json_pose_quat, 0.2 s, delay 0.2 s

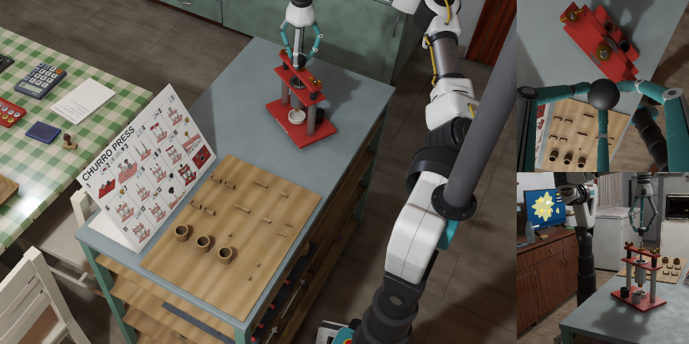R 540 -436 329, 0 -1 -100, -98 20 0, 40, tips 0 -25 198, 24 14 200, -22 13 200. Base. Camera -22 767 1461, 31 -54 -78, -87 -50 0
{"arm": {"position": [0.540, -0.436, 0.329], "rotation": [0.005, 0.633, -0.775, 0.002], "gripper": 0.040, "thumb": [0.000, -0.025, 0.198], "index": [0.024, 0.014, 0.200], "middle": [-0.022, 0.013, 0.200]}, "base": [0.000, 0.000, 0.000]}

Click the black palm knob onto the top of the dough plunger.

{"arm": {"position": [0.547, -0.456, 0.323], "rotation": [0.006, 0.632, -0.775, 0.006], "gripper": 0.025, "thumb": [0.000, -0.005, 0.193], "index": [-0.005, -0.003, 0.188], "middle": [0.006, -0.004, 0.188]}}
